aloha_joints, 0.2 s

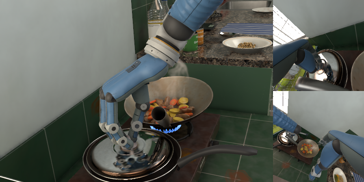R joints 153 50 40 127 -95 -57 71, 589 -284 472, 0 0 -100, 100 0 0, 154, tips 26 -17 196, 37 167 199, 7 168 200, -22 168 194. L joints 101 -17 24 54 -76 -59 107, 841 41 132, -3 11 -99, -76 -65 -5, 0, tips 27 -61 197, 37 -86 200, 7 -87 200, -22 -83 194. Torso joints 289. Camera 492 677 551, 41 -83 -38, -91 -41 -7
[1.768, -0.299, 0.425, 0.938, -1.324, -1.037, 1.873, 0.00, 0.027, -0.061, 0.197, 0.037, -0.086, 0.200, 0.007, -0.087, 0.200, -0.022, -0.083, 0.194, 2.669, 0.880, 0.692, 2.218, -1.657, -0.990, 1.238, 1.00, 0.026, -0.017, 0.196, 0.037, 0.167, 0.199, 0.007, 0.168, 0.200, -0.022, 0.168, 0.194, 0.289]

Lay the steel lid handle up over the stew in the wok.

[1.785, -0.293, 0.441, 0.967, -1.375, -1.032, 1.881, 0.00, 0.030, -0.086, 0.188, 0.036, -0.072, 0.194, 0.008, -0.079, 0.196, -0.022, -0.083, 0.194, 2.670, 0.880, 0.692, 2.217, -1.656, -0.990, 1.236, 1.00, 0.026, -0.017, 0.196, 0.037, 0.167, 0.199, 0.007, 0.168, 0.200, -0.022, 0.168, 0.194, 0.288]
